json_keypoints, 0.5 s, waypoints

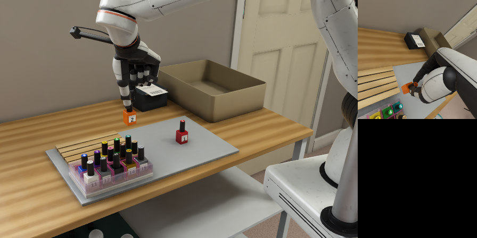R 465 466 190, 1 1 -100, 83 -56 0, 3, tips 21 48 177, 23 81 178, 9 64 89, -14 60 80, -31 60 72. Camera -487 717 593, 83 -35 -43, -37 -93 4
{"arm": {"points": [464.1, 465.7, 309.8, 455.6, 472.9, 189.7, 474.5, 460.0, 189.8], "thumb": [21.2, 48.4, 176.6], "index": [22.7, 80.7, 178.1], "middle": [9.0, 64.3, 89.4], "ring": [-14.1, 60.5, 79.8], "little": [-31.2, 59.9, 72.2]}}

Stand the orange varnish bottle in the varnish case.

{"arm": {"points": [394.0, 580.7, 300.3, 386.7, 588.1, 180.4, 403.2, 576.8, 180.3], "thumb": [22.1, 59.1, 174.1], "index": [24.3, 70.7, 174.7], "middle": [9.0, 64.2, 89.1], "ring": [-14.7, 60.1, 80.3], "little": [-30.6, 59.9, 72.1]}}
